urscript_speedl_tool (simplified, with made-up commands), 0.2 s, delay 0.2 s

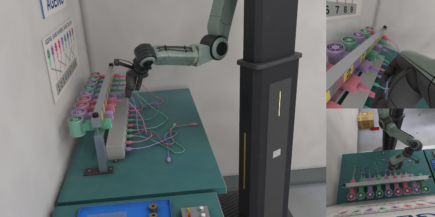R -190 514 1436, -33 94 5, -6 -7 100, 4, tips 22 40 129, 24 73 131, 8 53 90, -13 48 80. Base. Camera 713, -3 38 93, 100 7 0

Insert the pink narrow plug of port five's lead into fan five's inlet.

speedl(in_tool([-0.050, -0.011, -0.025, 0.42, 0.03, -1.13]), a=5)
rq_move(246)
set_thumb([0.000, 0.000, 0.000])
set_index([0.000, 0.000, 0.000])
set_middle([0.000, 0.000, 0.000])
set_ring([0.000, 0.000, 0.000])
set_base([0.000, 0.000, 0.00])
